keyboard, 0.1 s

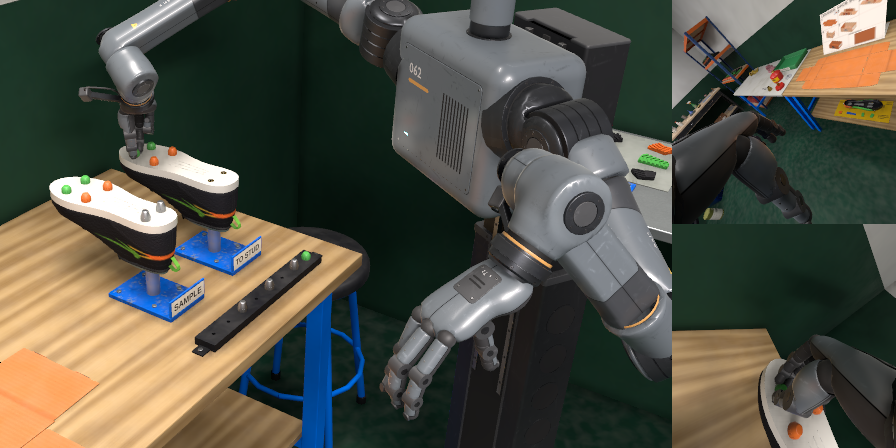R -368 780 1660, -1 100 -1, -11 1 99, 8, tips 17 33 124, 24 57 124, 6 58 124, -14 42 56. L 142 596 751, 0 100 0, 89 0 45, 96, tips 17 13 122, 29 -106 123, 6 -107 125, -18 -107 121. Base. Camera 978, 2 49 87, 100 -5 0

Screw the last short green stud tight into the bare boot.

R> w1 e13 x8
